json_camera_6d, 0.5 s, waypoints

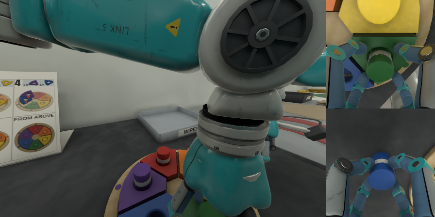R 227 128 292, 0 96 27, -99 -4 15, 29, tips 0 -20 123, 23 0 123, 0 22 123, -20 0 123. L 66 156 150, 0 97 26, 98 -4 17, 53, tips 0 33 123, 33 0 123, 0 -33 123, -33 0 123. Base. Camera 242, 0 -96 -27
{"right": {"position": [0.227, 0.128, 0.292], "rotation": [-0.154, 0.265, -0.952, -0.988, -0.039, 0.149], "gripper": 0.029, "thumb": [0.000, -0.020, 0.123], "index": [0.023, 0.000, 0.123], "middle": [0.000, 0.022, 0.123], "ring": [-0.020, 0.000, 0.123]}, "left": {"position": [0.066, 0.156, 0.150], "rotation": [-0.175, -0.257, 0.950, 0.985, -0.044, 0.170], "gripper": 0.053, "thumb": [0.000, 0.033, 0.123], "index": [0.033, 0.000, 0.123], "middle": [0.000, -0.033, 0.123], "ring": [-0.033, 0.000, 0.123]}, "base": [0.000, 0.000, 0.000]}

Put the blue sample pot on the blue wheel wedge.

{"right": {"position": [0.227, 0.128, 0.292], "rotation": [-0.154, 0.265, -0.952, -0.988, -0.039, 0.149], "gripper": 0.015, "thumb": [0.000, -0.014, 0.120], "index": [0.013, 0.000, 0.119], "middle": [0.000, 0.012, 0.120], "ring": [-0.012, 0.000, 0.119]}, "left": {"position": [0.066, 0.140, 0.146], "rotation": [-0.175, -0.257, 0.950, 0.985, -0.044, 0.170], "gripper": 0.053, "thumb": [0.000, 0.033, 0.122], "index": [0.034, 0.000, 0.123], "middle": [0.000, -0.033, 0.123], "ring": [-0.033, 0.000, 0.123]}, "base": [0.000, 0.000, 0.000]}
